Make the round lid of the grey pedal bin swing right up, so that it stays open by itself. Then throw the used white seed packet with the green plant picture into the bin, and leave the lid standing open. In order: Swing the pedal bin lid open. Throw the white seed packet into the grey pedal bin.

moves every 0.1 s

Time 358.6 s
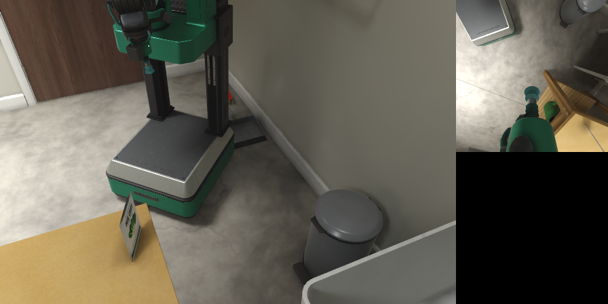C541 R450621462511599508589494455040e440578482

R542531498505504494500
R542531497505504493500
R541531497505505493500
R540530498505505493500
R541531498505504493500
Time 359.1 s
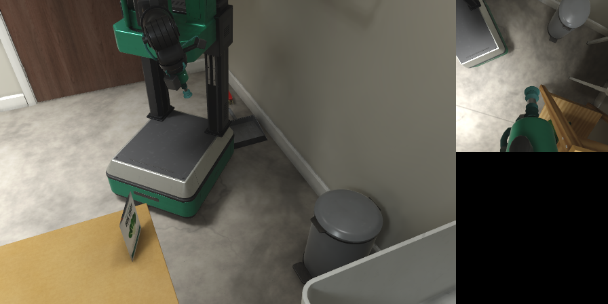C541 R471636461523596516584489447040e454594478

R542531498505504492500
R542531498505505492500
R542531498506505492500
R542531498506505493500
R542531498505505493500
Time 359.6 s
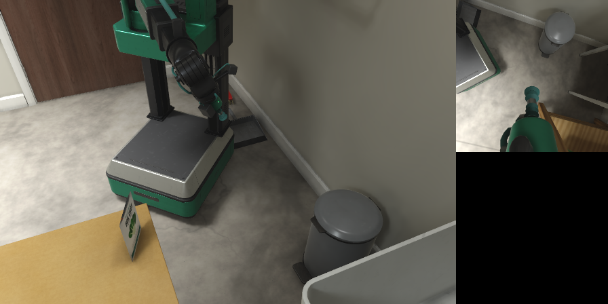C541 R497656460538589524577484438040e468611473

R541530498505505492500
R542531498506505492500
R542531497506504493500
R542530498505504493500
R541530498505505493500
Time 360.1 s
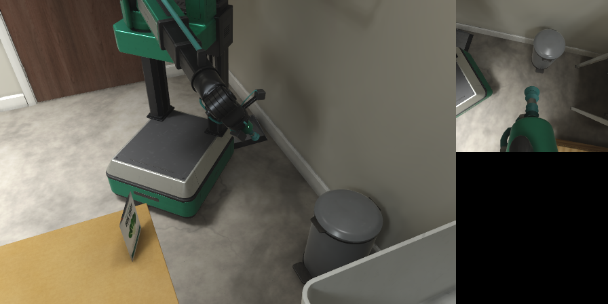C541 R521673459552580529568481429040e483629468

R541531498505504493500
R541531498504504494500
R542531498504504494500
R542530498504504494500
R541531498504504494500
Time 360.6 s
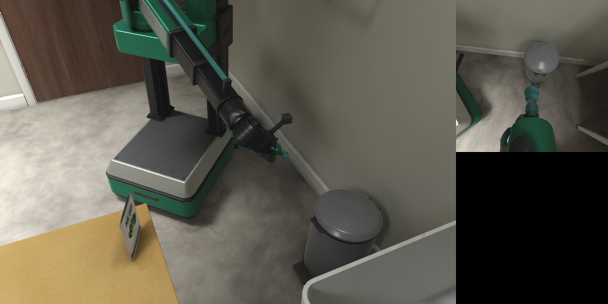C541 R544690458563571531560480423040e499648465

R540530498504503495500
R536526498503503496500
R531523498502502497500
R523517499502501497500
R516512499501501498500
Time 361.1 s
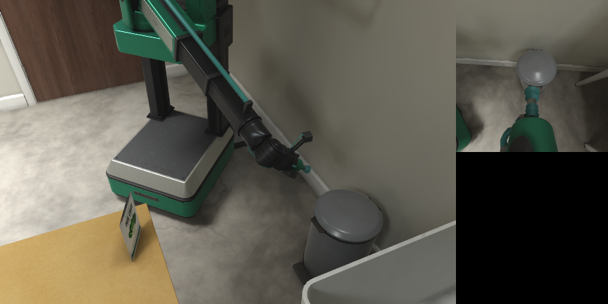C541 R561703458569565532556480419040e514664462

R509507500501501499500
R503502500
hold
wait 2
R500501500
R500504500e500504500
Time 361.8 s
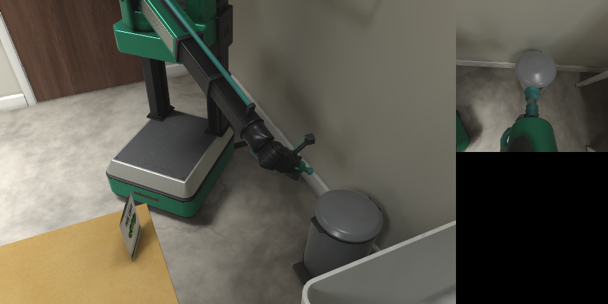C541 R562704458570564532555480419040e515666462

R500509500e501509500
R500513500e500513500
R500516500e500516500
R500520500e500520500
R500522500e500521499
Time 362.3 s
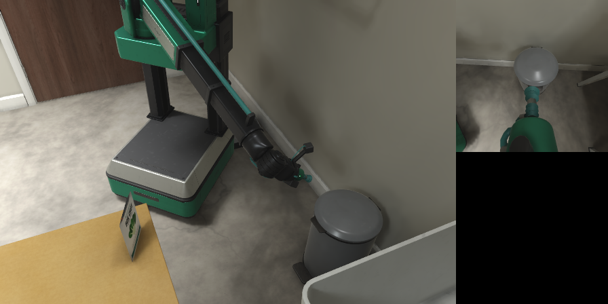C541 R562714458570564532555480419040e516674462

R500520500e500520500
R499520500e500520500
R499521500e500521500
R500522500e500522500
R500518500e501518500
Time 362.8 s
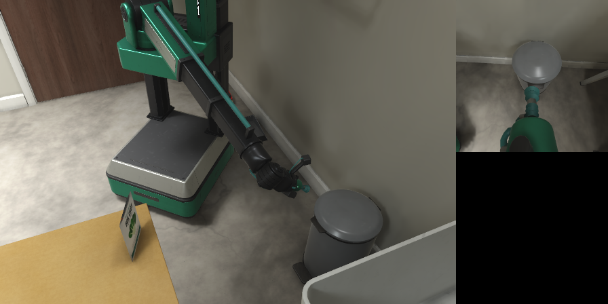C541 R562725458570564532555480419040e515686462

R500520500e500520500
R500519500e500519500
R500514500e501514500
R500516500e500517500
R500520500e500520500
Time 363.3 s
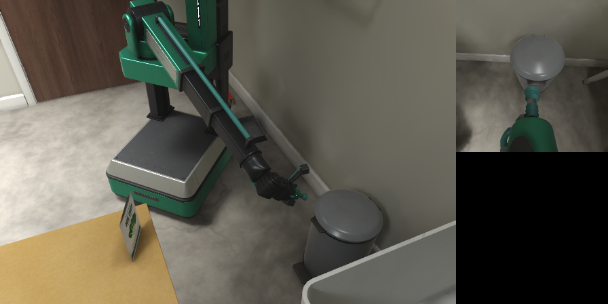C541 R562735458570564532555481419040e516696462

R500518500e500518500
R500516500e500516500
R500512500e500513500
R500515500e500516500
R500522500e500522500
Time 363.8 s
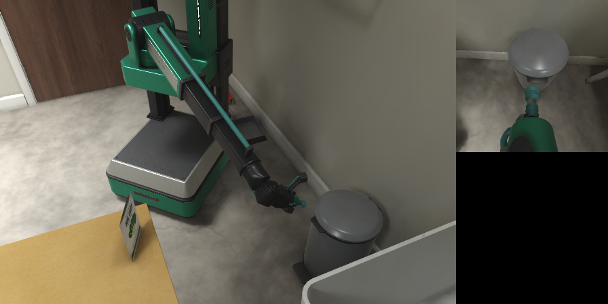C541 R562743458570564532555480419040e516705462

R500520500e500520500
R500517500e500518500
R499518500e500518500
R499522500e500522500
R500523500e500523500
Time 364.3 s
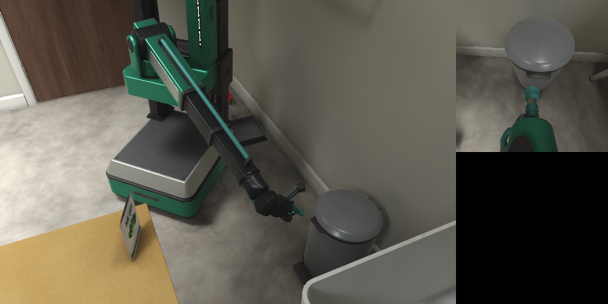C541 R562756458570564532555481419040e515716462

R500523500e500523500
R500519500e500519500
R500517500e500518500
R500519500e500519500
R500518500e501518500
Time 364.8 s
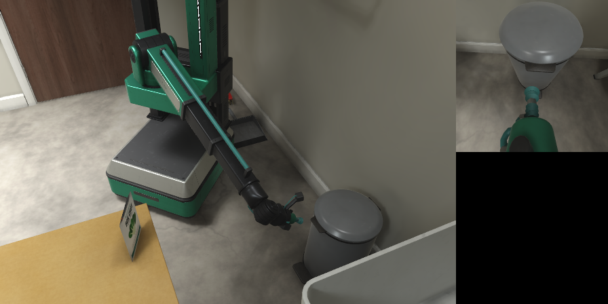C541 R562767458570564532555481419040e515727462

R500518500e500518500
R500517500e501517500
R500513500e500515501
R500510500
R500504500e499505500
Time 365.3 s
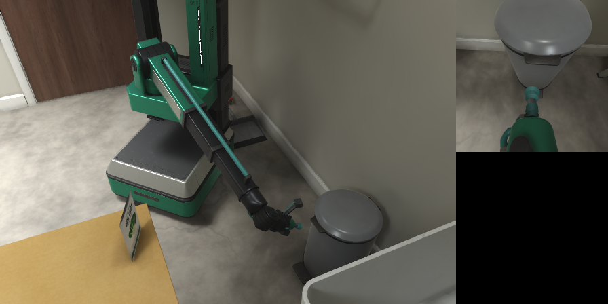C541 R562774458570564532555481419040e515735462

hold
hold
hold
R506508499
R512515499
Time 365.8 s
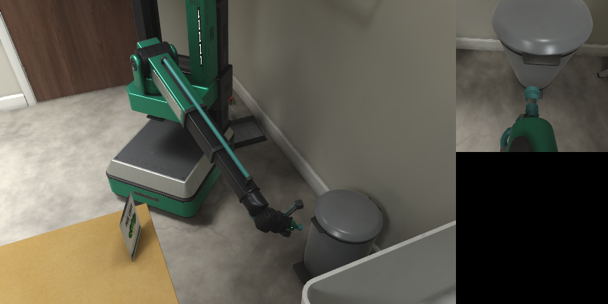C541 R564776457570564532555480419040e516737462

R517521499
R520523499
R521520500
R518512503
R517504505
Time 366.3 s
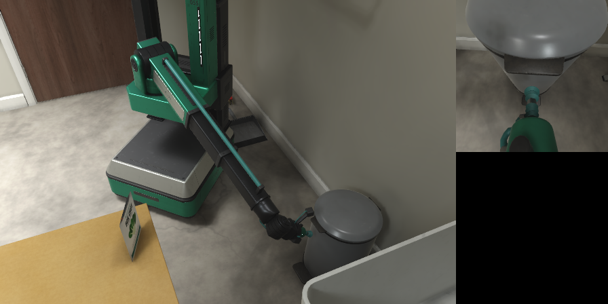C541 R574786458570564532555481419040e526746461

R515497506
R510489504
R504482502
R501477501
R501473501
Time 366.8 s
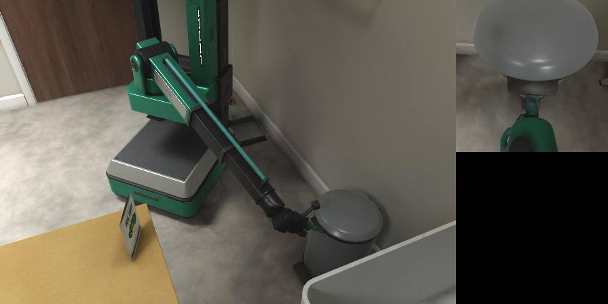C541 R578777460570564532555481419040e530740463

R503467501
R507461503
R513458505
R518456507
R523457509
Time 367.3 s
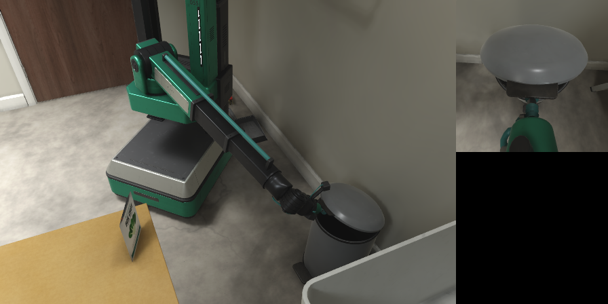C541 R584755462570564532555480419040e534721465

R525460510
R528460512
R530462513
R533466513
R536467514
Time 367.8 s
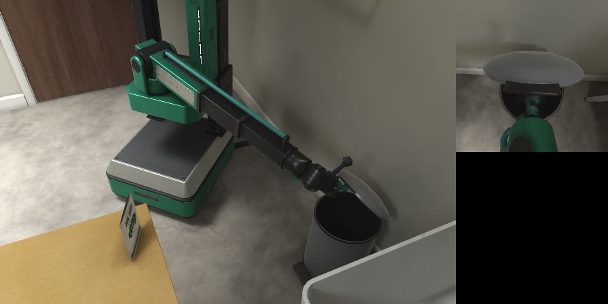C541 R598736468570564532555480419040e548702470

R537471515
R539475516
R541479517
R540483516
R538488515
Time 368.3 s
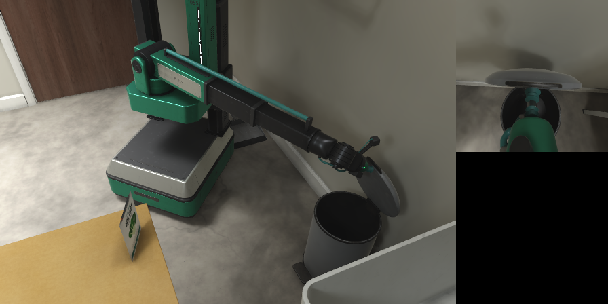C541 R621721478570564532555480419040e566690478

R536492514
R530496511
R525499509
R521500508
R518500508
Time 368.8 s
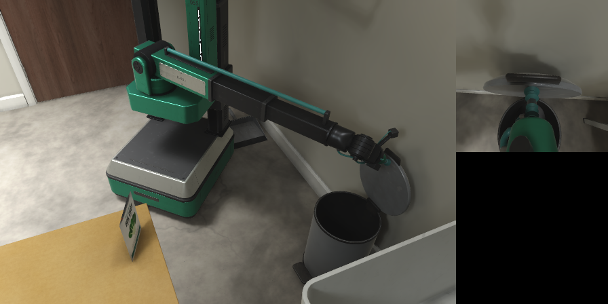C541 R636719484570564532555481419040e581687483

R515500506
R511500504
R500499500
R489498495
R479497491
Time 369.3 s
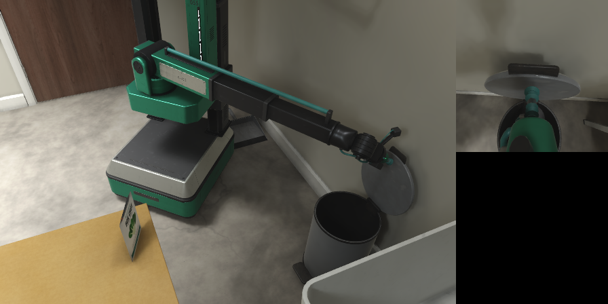C541 R636718483570564532555480419040e583687483

R473496489
R471496489
R473496490
R479497491
R486498495
